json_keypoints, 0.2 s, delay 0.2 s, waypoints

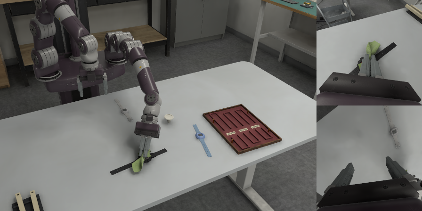R 410 -70 167, 0 0 -100, 34 94 0, 94. L 736 1 34, 55 -51 -66, -68 -74 0, 6. Base. Camera 1540 -401 869, -72 42 -56, 50 87 1
{"right": {"points": [410.0, -69.5, 287.2, 390.4, -123.4, 167.4, 429.0, -16.2, 167.1]}, "left": {"points": [670.0, 62.2, 113.2, 727.6, -8.5, 34.1, 745.3, 10.8, 34.0]}, "base": [0.0, 0.0, 0.000]}

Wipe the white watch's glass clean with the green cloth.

{"right": {"points": [410.2, -69.0, 287.6, 390.4, -122.9, 167.8, 429.1, -15.6, 167.4]}, "left": {"points": [657.0, 69.8, 113.1, 714.3, -1.5, 34.2, 732.6, 18.8, 33.9]}}
